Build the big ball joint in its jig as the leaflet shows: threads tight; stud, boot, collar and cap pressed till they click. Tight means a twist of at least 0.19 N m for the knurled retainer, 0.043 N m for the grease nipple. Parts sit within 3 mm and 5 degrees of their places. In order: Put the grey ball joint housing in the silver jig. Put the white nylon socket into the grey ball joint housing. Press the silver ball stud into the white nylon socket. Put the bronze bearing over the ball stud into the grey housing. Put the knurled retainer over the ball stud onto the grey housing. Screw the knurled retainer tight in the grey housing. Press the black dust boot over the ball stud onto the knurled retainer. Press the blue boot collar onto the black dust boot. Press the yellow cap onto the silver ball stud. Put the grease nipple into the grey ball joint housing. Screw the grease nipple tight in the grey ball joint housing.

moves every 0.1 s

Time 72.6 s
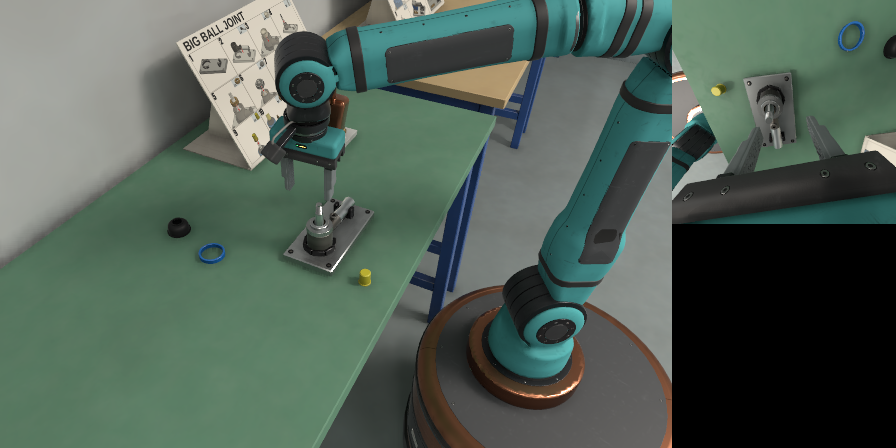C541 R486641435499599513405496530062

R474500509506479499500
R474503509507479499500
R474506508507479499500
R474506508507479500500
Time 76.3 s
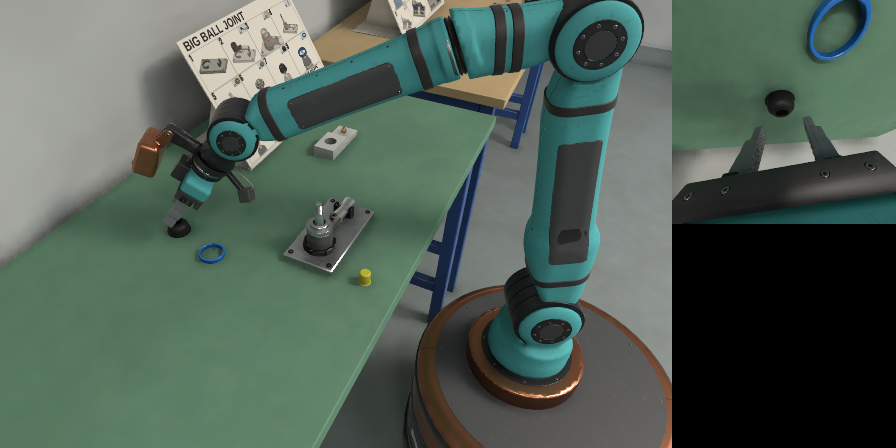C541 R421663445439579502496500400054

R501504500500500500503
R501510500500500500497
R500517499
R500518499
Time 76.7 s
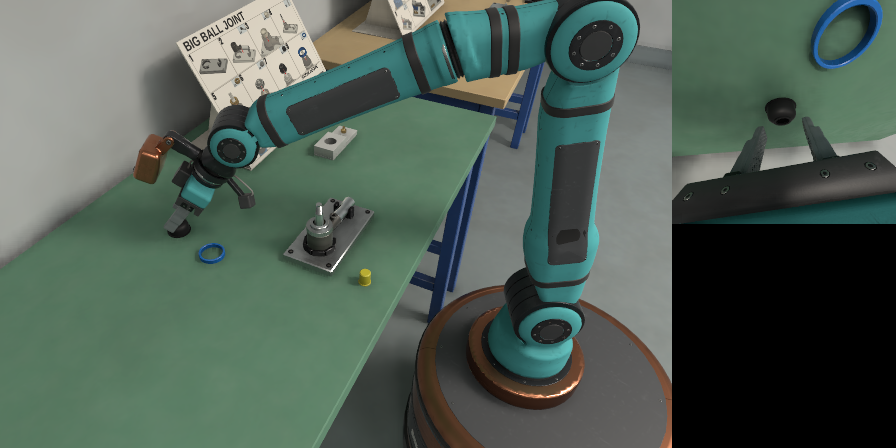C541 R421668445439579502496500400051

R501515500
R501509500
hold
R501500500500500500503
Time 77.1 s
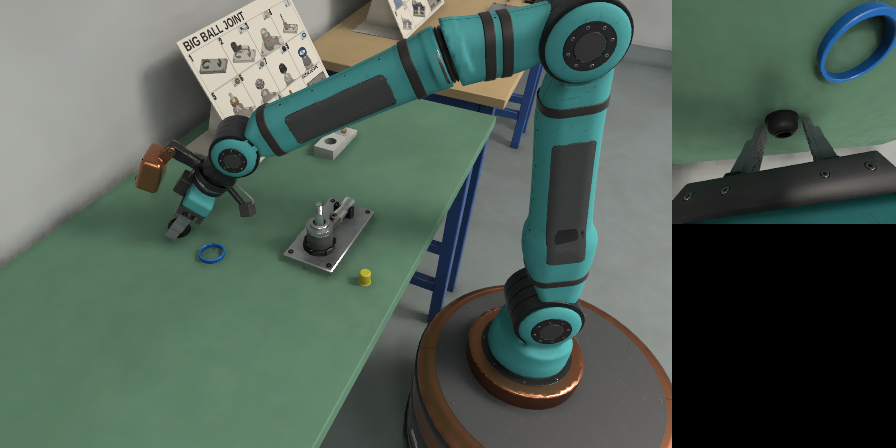C541 R421671445439579502496500400051

hold
R502499500500500500460
R502499500500500500460
R501498500500500500460
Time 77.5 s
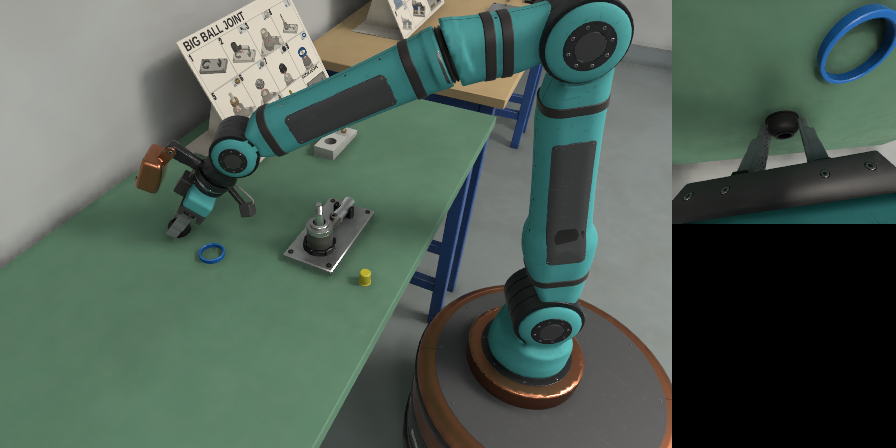C541 R421672445439579502496500400039

R501498500500500500490
R501498500500500500490
R501498500500500501490
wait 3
R502499501
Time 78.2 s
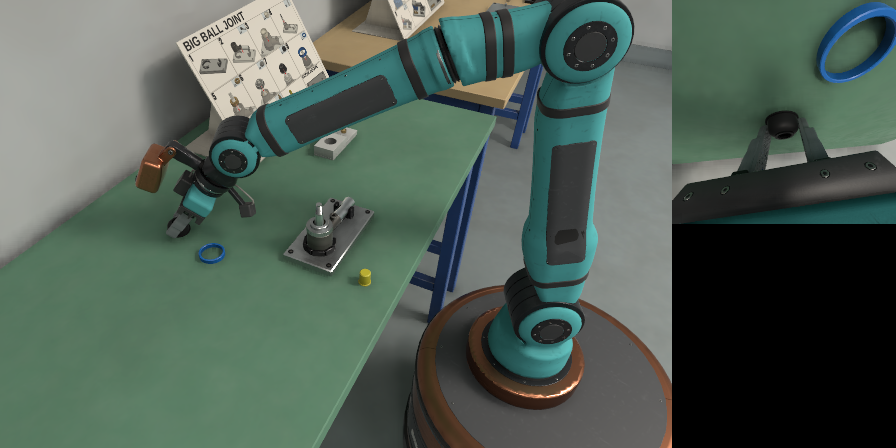C541 R421671445439579502496500400039

hold
hold
R501498500
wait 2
R503490499
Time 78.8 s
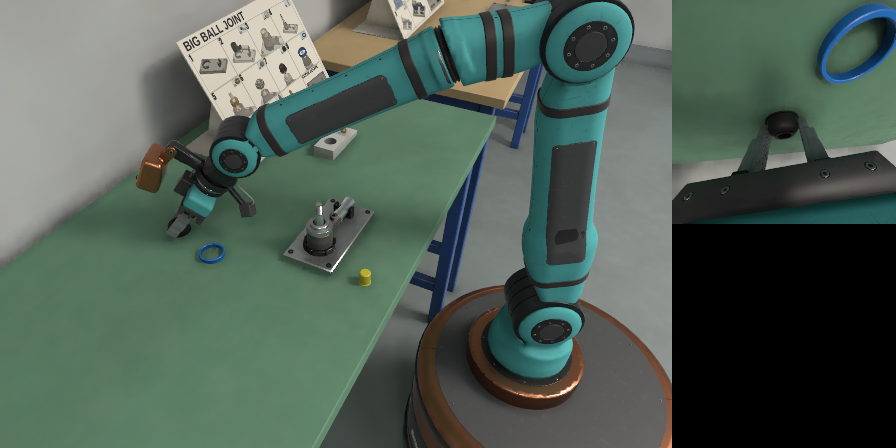C541 R421671445439579502496500400039

R508480499500499500500
R520470496
R533465494500498500500
R544465491500498500500
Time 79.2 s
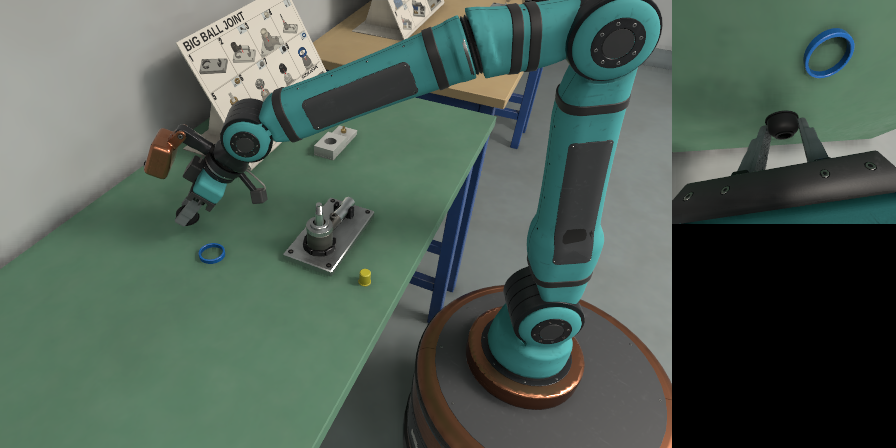C541 R429661444439579501498500400039

R551467490500498500500
R554470489500498500500
R556473489500498500500
R557474489500498500500
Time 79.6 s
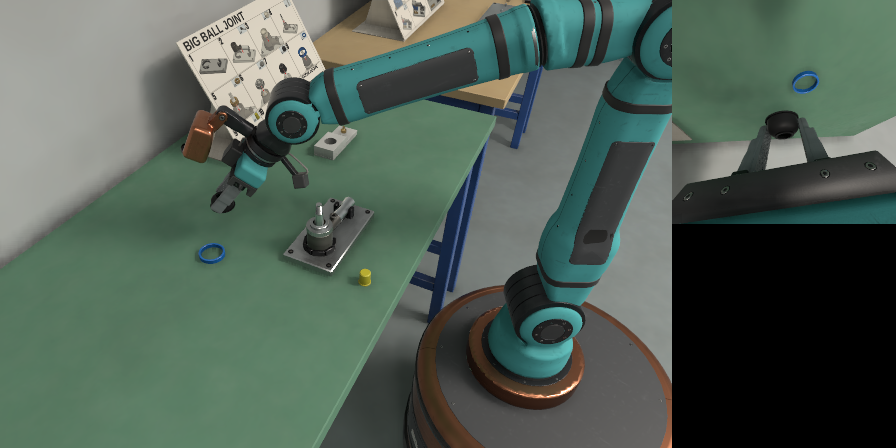C541 R448651440438579500500500400039

R557476489500498499500
R558477488500497499500
R558479488
R559481488499498500500
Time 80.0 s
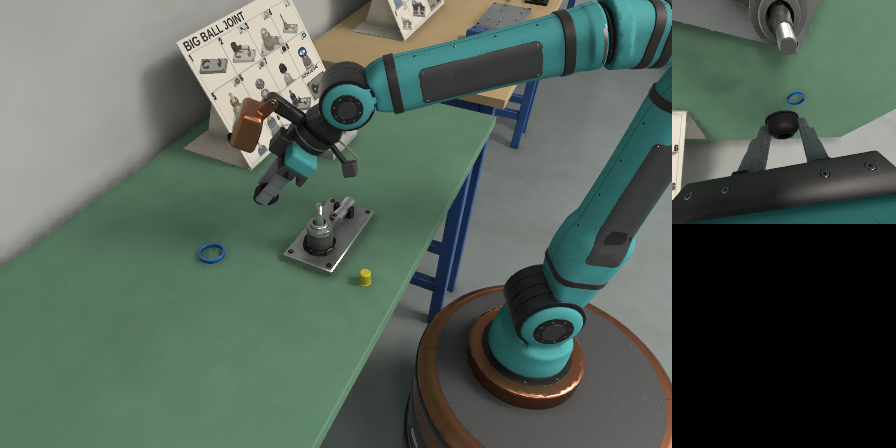C541 R469643436438579498503500400039

R558482488499498500500
R554487489500498500500
R546492490500498499500
R532500493
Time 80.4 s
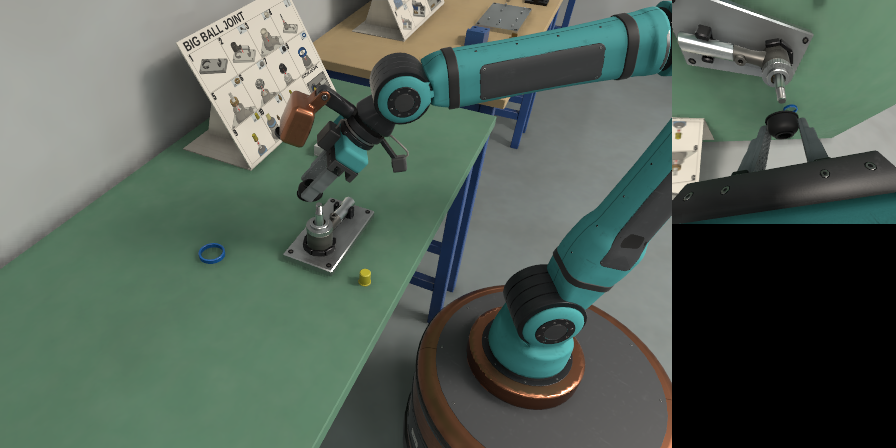C541 R487639432438579497505500400039

R518507496
R508508498
hold
hold
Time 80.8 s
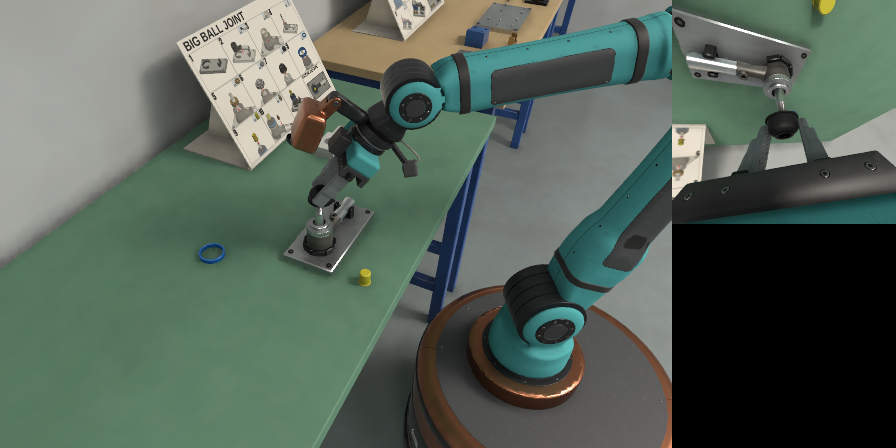C541 R491641432439579496506500400039

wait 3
R499503499
R499509499
R499518499
R500524499
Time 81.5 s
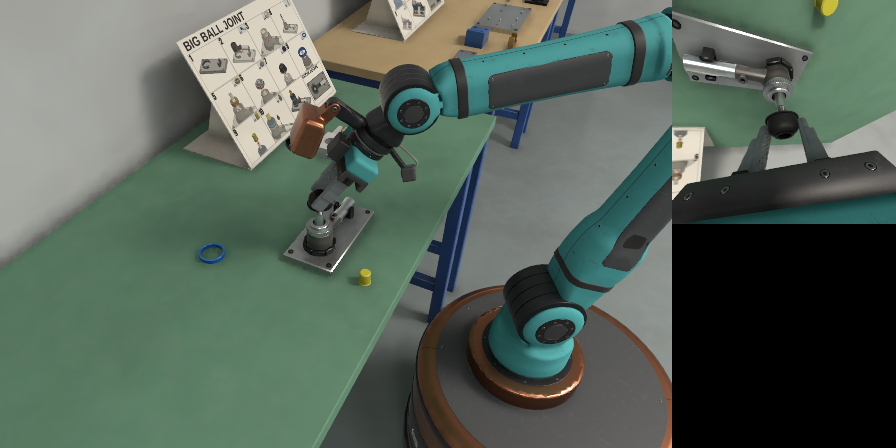C541 R490645432439579496506500400039

R500525499
R501523499
R501517500
R501512500
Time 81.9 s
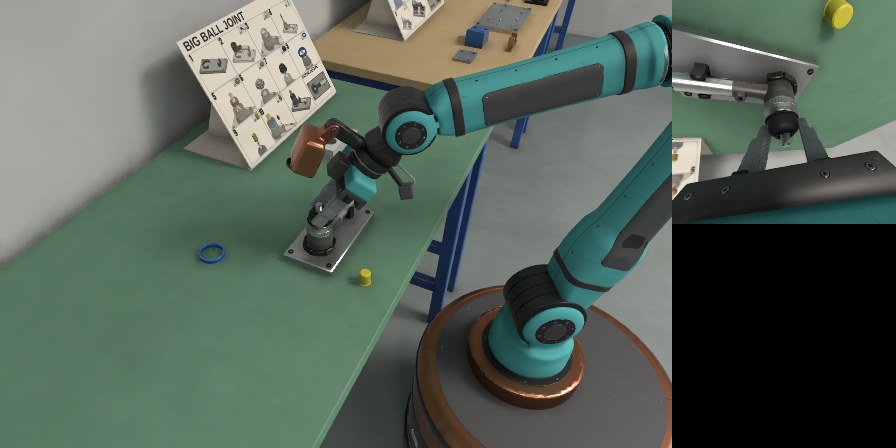C541 R490653432439579496506500400039

R500508500
R500507499
R501505500
hold
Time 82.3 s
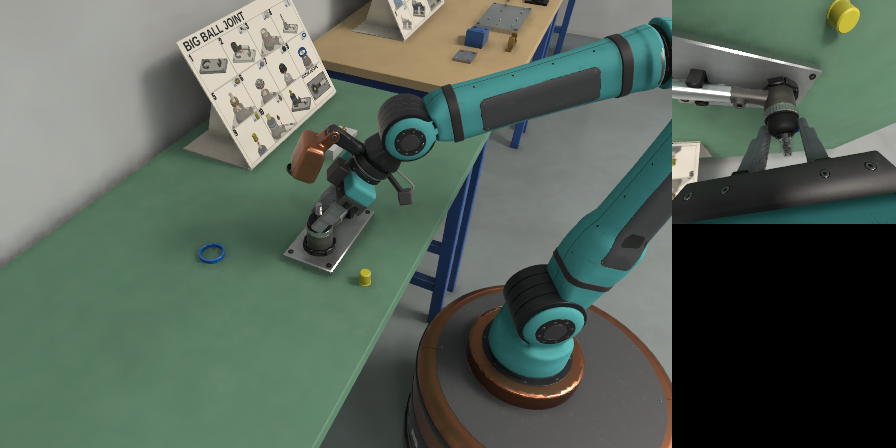C541 R490655431438579496506499400039

hold
R501502500
R501500500501500500515
R501500500501500500512
hold
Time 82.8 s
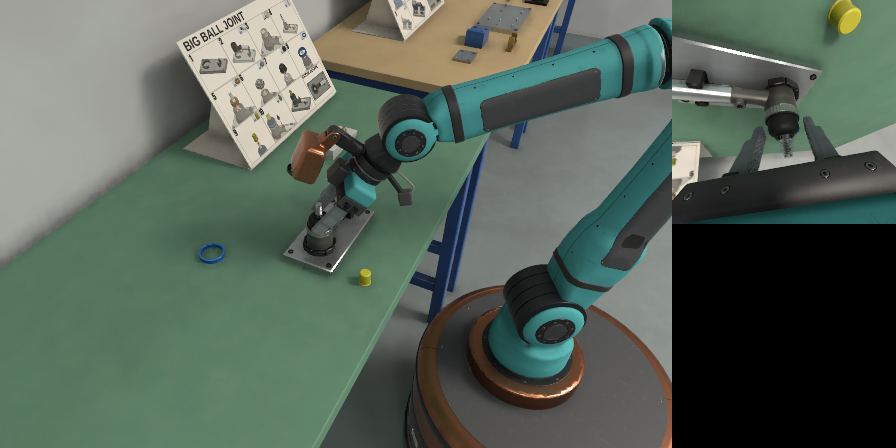C541 R490656432438579496506500400051

hold
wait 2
R497490499
R491483499500501500505
R477479498500502500500
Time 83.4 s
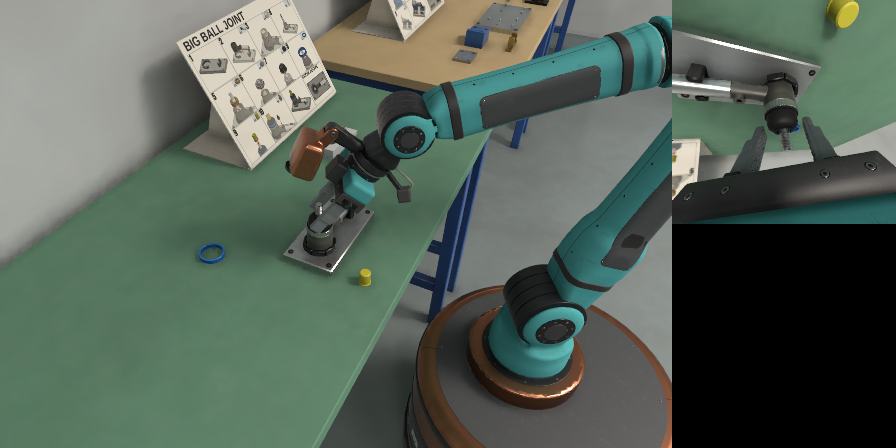C541 R489653432439579497505500400056

R463481497500504499500
R450487497500505499500
R443495497500505500500
R440502497500505500500
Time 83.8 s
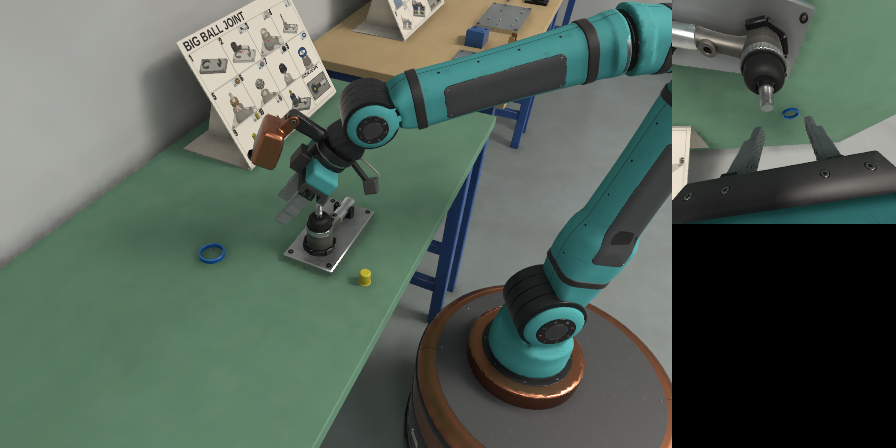C541 R472648430439580500500500400056

R441508496500505500503
R443514496500505500500
R446521496500505500500
R454529497500505500500
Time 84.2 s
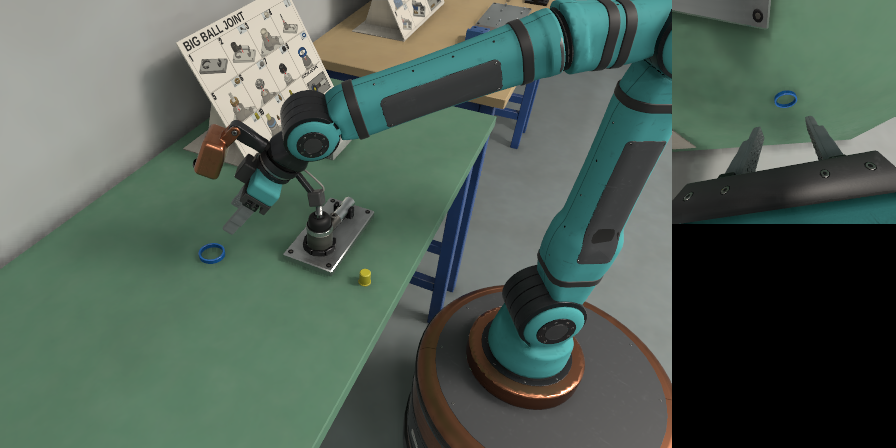C541 R451653429440580504494500400059

R464534498500505500500
R479532499
R490525500500502501505
R498514500
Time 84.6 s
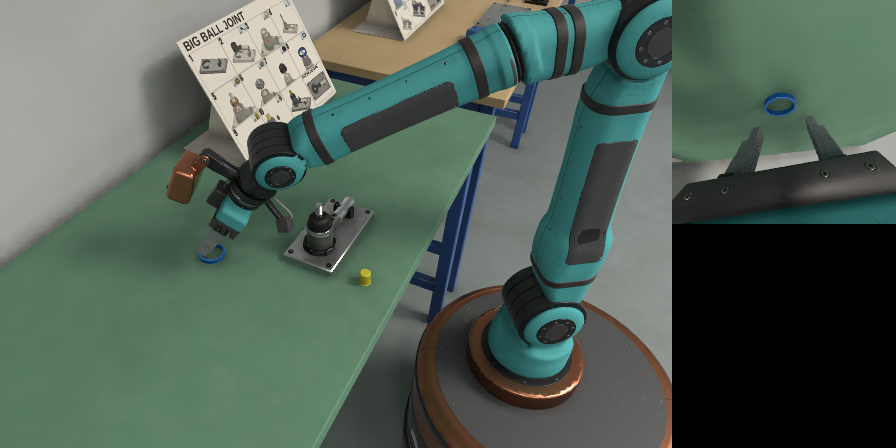C541 R441665428441580507489500401064

R500506500500500501497
hold
hold
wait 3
R501505501500500500503
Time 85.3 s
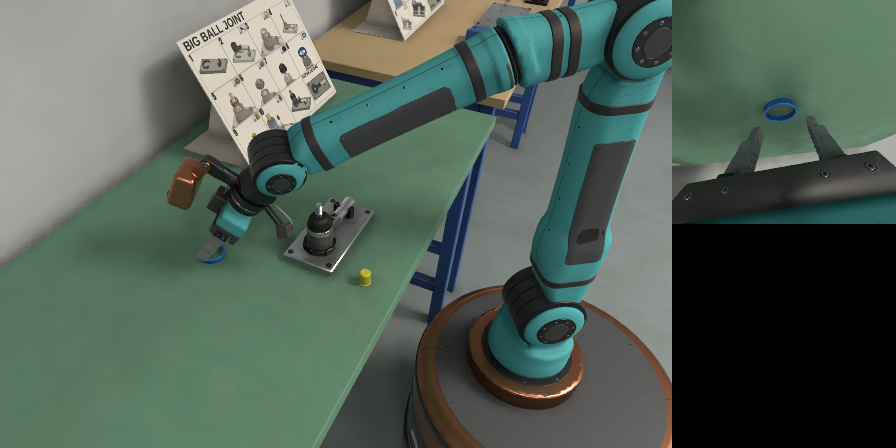C541 R440667428440580507489500401061

R500511501500500500496
R500514501
R500510500
R501505500
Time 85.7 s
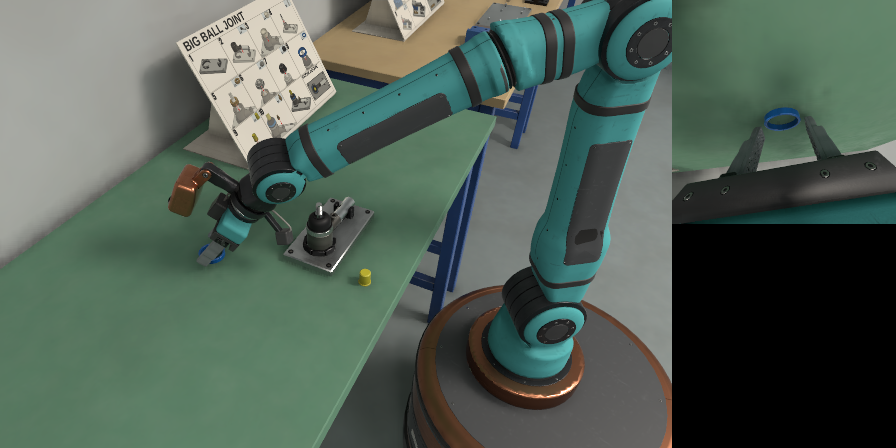C541 R440671428440580507489500401057

hold
hold
R501499500500500500460
R501499500500500500460
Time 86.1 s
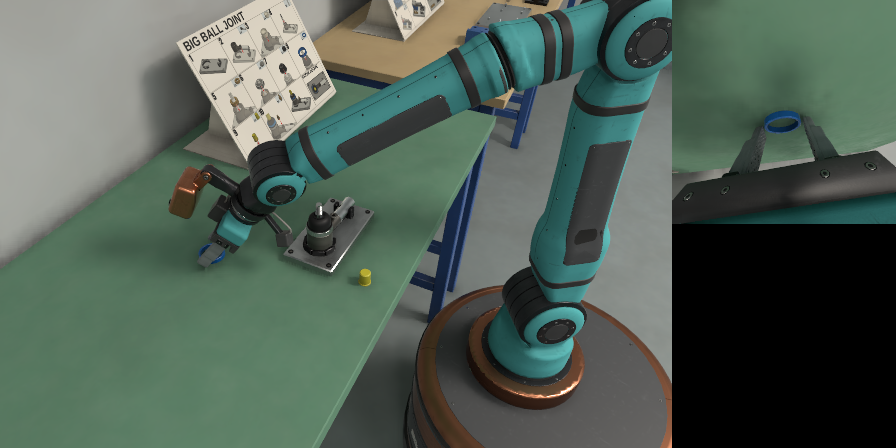C541 R440672428440580507489500401047

R501499500500500500460
R501499500500500500490
R501499500500500500490
R501499500500500500490
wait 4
R502488500500499500500
R504476500
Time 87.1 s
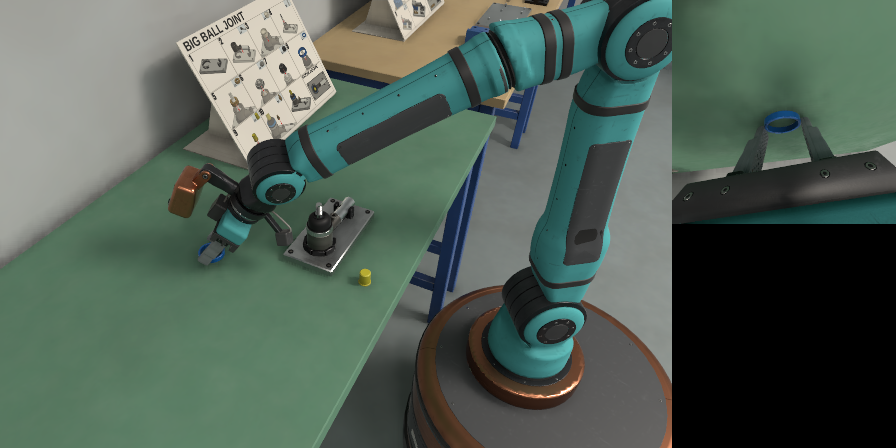C541 R440670428440580506490500401047

R513461501500497500500
R524453502500496500500
R538451503500495500500
R549455503500495500500
